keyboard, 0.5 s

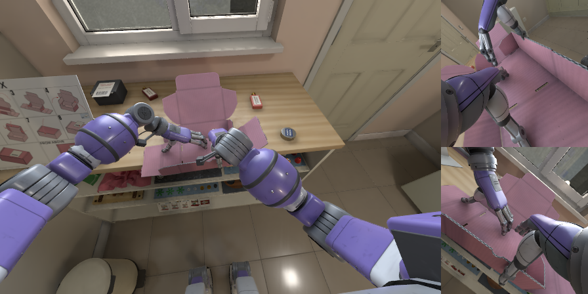R -17 480 328, -3 100 9, -26 -9 96, 96, tips 15 -13 123, 21 106 124, 4 107 125, -13 107 121. L -145 533 370, 1 100 2, -99 2 -12, 96, tips 15 36 106, 21 -130 107, 4 -130 108, -13 -131 104. Base. Head -6 54. Camera 1391, 0 81 59, 100 0 0

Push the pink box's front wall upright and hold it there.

R> d2 f42 s7 k4 l1 thumb 1 1 0 L> r1 thumb 0 1 0
